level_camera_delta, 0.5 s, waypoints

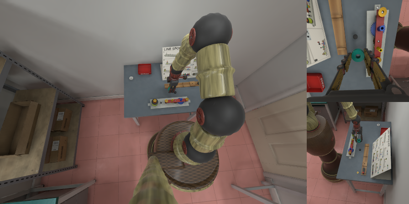R 149 916 473, 0 100 0, 9 0 -100, 41. Camera 1029, 0 93 36, 100 0 0

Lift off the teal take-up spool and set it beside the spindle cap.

R500572508501500500491
